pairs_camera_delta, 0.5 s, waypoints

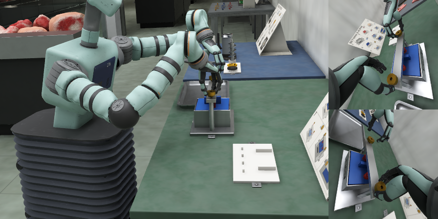R 152 -61 1453, 8 94 32, 80 -25 54, 24, tips 12 21 104, 20 57 105, 5 59 105. L 182 -148 1632, 6 95 31, -60 -22 77, 44, tips 13 -11 105, 20 -67 105, 6 -68 105. Base. Camera 558, -6 -95 -31

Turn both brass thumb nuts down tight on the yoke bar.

R: position x=+1 y=+1 z=-1 grip=+2 thumb thumb_x=+0 thumb_y=-1 thumb_z=+0 index index_x=+0 index_y=+2 index_z=+0 middle middle_x=+0 middle_y=+2 middle_z=+0 | L: position x=-1 y=+22 z=+7 grip=-4 thumb thumb_x=+0 thumb_y=-1 thumb_z=+0 index index_x=+0 index_y=+1 index_z=+0 middle middle_x=+0 middle_y=+2 middle_z=+0
